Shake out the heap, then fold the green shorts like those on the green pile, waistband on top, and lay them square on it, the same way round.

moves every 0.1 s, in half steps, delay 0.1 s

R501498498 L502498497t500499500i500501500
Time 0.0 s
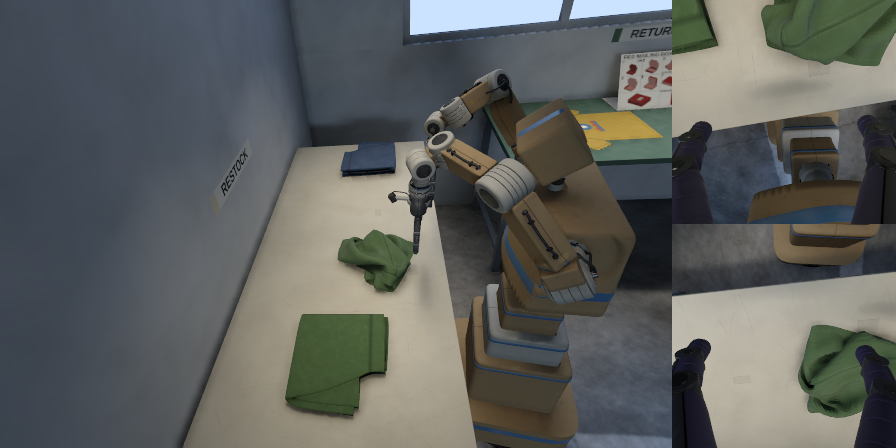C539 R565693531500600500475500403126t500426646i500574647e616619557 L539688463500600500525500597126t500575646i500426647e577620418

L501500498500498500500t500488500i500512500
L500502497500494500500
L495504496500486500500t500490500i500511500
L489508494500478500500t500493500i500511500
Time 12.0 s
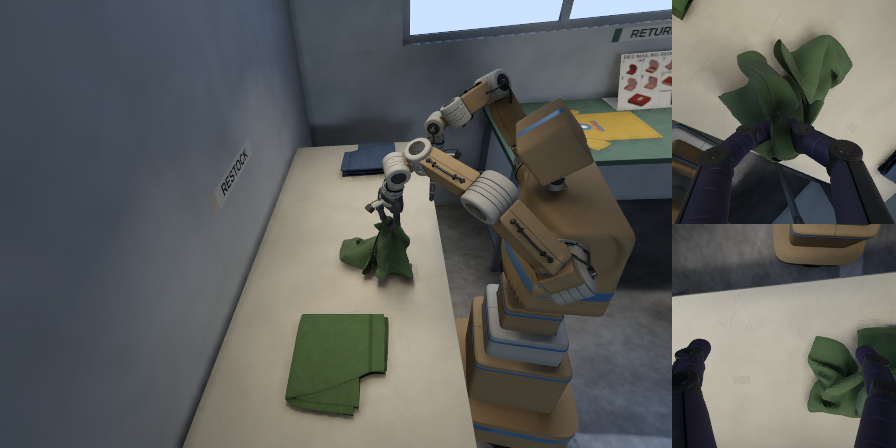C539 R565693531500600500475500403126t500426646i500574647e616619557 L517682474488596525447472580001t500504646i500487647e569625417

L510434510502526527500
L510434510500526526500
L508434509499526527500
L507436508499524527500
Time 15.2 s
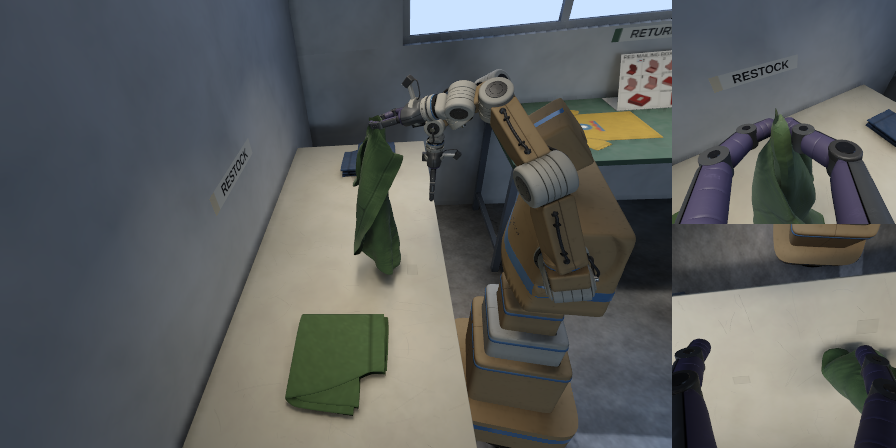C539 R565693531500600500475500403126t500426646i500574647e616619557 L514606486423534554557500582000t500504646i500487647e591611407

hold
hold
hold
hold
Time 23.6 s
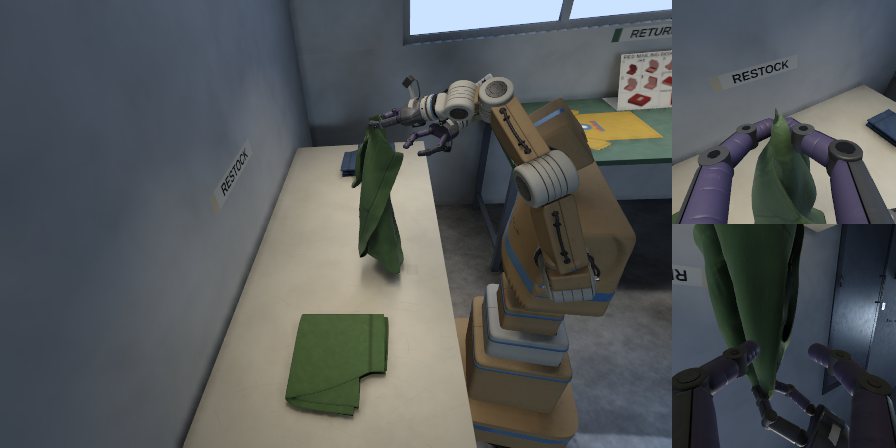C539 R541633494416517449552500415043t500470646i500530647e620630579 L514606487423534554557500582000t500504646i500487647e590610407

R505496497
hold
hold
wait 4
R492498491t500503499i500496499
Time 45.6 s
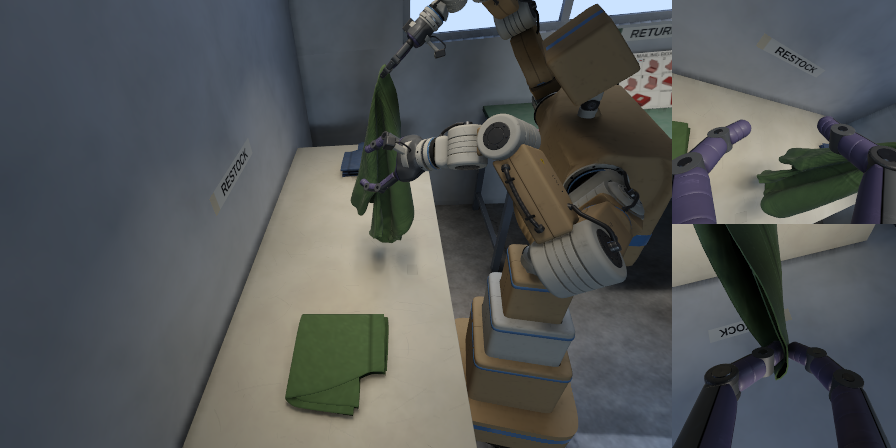C539 R523581507427567487485465407000t500494647i500509648e616563536 L504607430430540559520432570059t500538646i500462646e572602346

R499498502484516500500 L488532506529486482500
R499498502484516500500 L489534504529488482500
R500498503484518500500 L489534504530488481500
R500498503484516500500e500500497 L491536505530486481500
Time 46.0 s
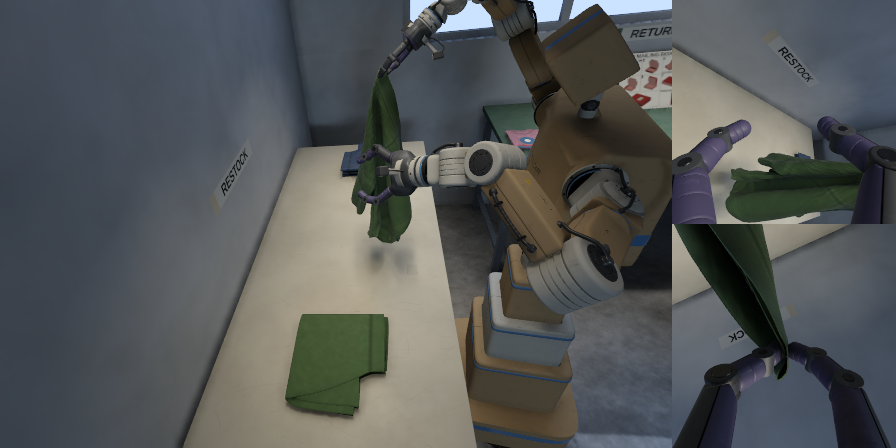C539 R521581507425565488474455415000t500494647i500509648e615564536 L500614431429537560503416554059t500538646i500462646e572608344

R500498503484516500500 L492536507529486482500
R500498503483516499500 L493538505529486482500
R499500502483516499500 L495538503532486482500
R499498502484516500500 L498538503532488482500
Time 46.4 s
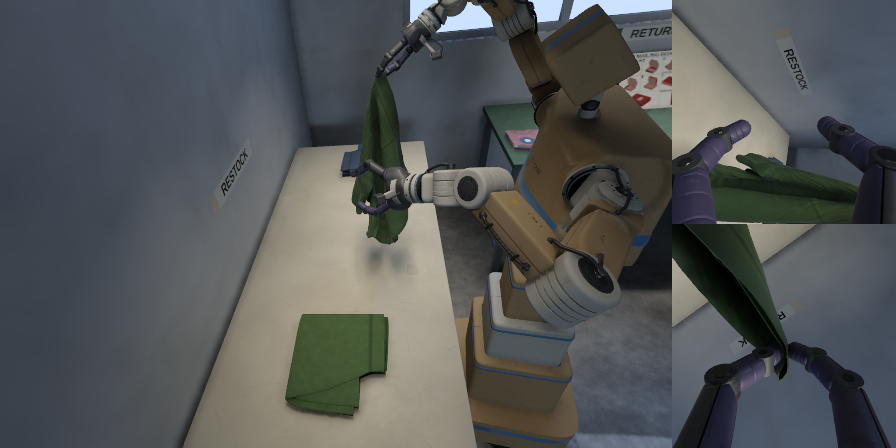C539 R520582507424564489464445425000t500494647i500509648e615564536 L498623431428533561485407533059t500538646i500462646e572614342

R499498502483516502500 L502538504530488481500
R499498502483516502500 L506538505530490481500
R499498504483516502500 L507538511530492481500
R500498503483516502500 L509540515530492481500
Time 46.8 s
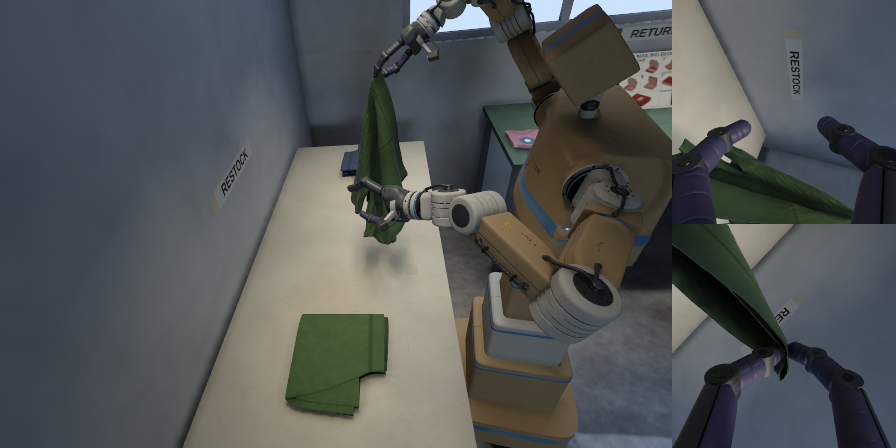C539 R519582507423563491456436437000t500494647i500509648e613565536 L497632432427529562469405509059t500538646i500462646e574620340

R500498503483516502500e501498496 L511544519532492482500
R499498502484516500500 L512544520532492482500
R500498500484514500500 L516542522532492482500
R499498502483514502500 L516542525533492480500
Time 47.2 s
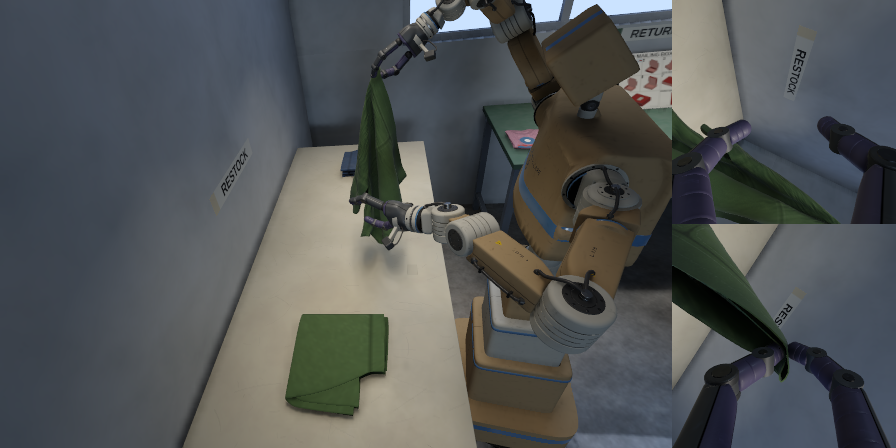C539 R517582507421561493449429451000t500494647i500510648e614565536 L499642436427525564456412484059t500538646i500462646e574625340

R499500504483516502500 L515538530533494480500
R499498504482516501500 L515536530530494481500
R499498502482516501500 L517536526530492481500
R499498502483514502500 L519532525530494481500
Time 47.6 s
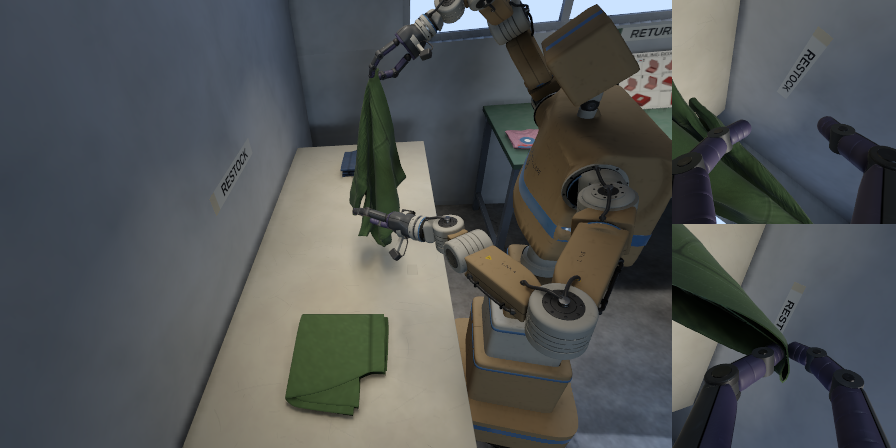C539 R516582507420560494445423467000t500494647i500510648e612566536 L502651442427521565445426462059t500538646i500462646e572632341

R500498500483514502500 L522530527532496479500e489526514
R500498503483516502500e497500498 L523530529532496479500
R500498503483516502500 L526528528532496479500
R499498502482514504500e500500497 L531528529532498479500
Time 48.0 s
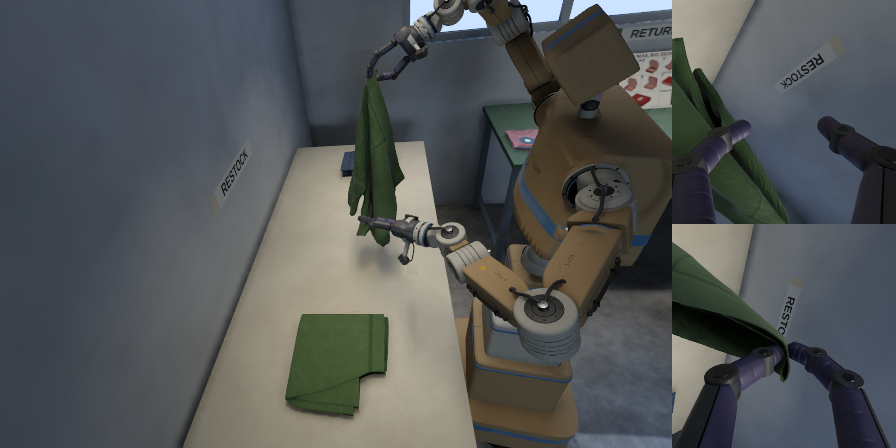C539 R515583507419559496443420483000t500494647i500510648e611566536 L506658447427517567436447444059t500538646i500462646e570638344

R499498502482514504500 L532528530532498479500
R500498503483516502500 L534526532530498478500
R499498502483514502500 L535524533530498478500
R499498502483514502500 L538522532530496478500
